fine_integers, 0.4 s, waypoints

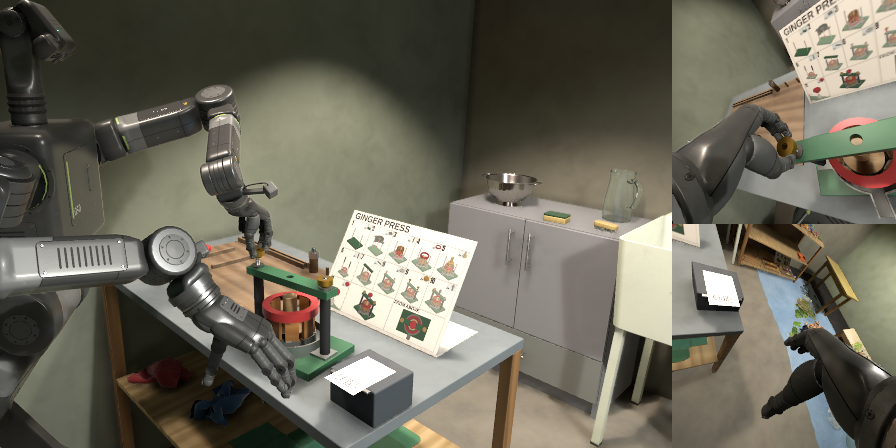R 401 -405 989, 0 0 -100, 99 -17 0, 96, tips 15 -12 123, 21 106 124, 4 106 125, -13 107 122, -28 104 102. L 414 86 1022, 2 1 -100, -47 -88 -2, 25, tips 15 -27 124, 24 -65 125, 6 -68 125, -10 -43 56, -22 -42 51. Base. Camera 435 -1117 1434, 13 95 -28, 99 -13 1
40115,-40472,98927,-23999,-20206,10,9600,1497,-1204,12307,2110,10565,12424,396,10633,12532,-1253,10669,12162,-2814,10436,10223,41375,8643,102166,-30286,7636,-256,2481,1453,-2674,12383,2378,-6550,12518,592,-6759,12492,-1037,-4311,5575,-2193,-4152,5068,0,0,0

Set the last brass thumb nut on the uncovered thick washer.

40127,-40462,98970,-23996,-20205,0,9600,1492,-1200,12307,2112,10562,12425,393,10631,12533,-1256,10666,12164,-2816,10434,10224,41377,8669,101573,-30298,7641,-258,990,1541,-4674,11786,2188,-5548,12241,582,-5684,12102,-1072,-4257,5625,-2119,-4072,5120,3,-13,-1
